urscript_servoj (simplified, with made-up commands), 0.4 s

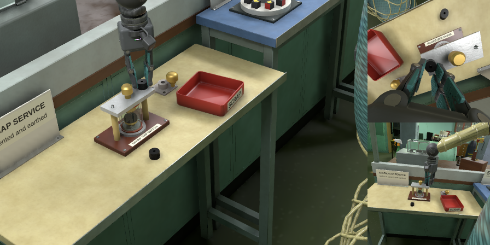R joints 114 17 56 100 111 61 -57, 716 43 134, 0 0 -100, 79 61 0, 24. Torso joints 677. Base. Camera 11 1174 918, 38 -72 -58, -90 -43 -6
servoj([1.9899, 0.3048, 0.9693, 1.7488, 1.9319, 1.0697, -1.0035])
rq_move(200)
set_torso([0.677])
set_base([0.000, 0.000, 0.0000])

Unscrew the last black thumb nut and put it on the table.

servoj([1.9239, 0.3221, 1.0540, 1.7271, 1.8626, 1.1375, -1.8317])
rq_move(254)
set_base([0.000, 0.000, -0.0003])
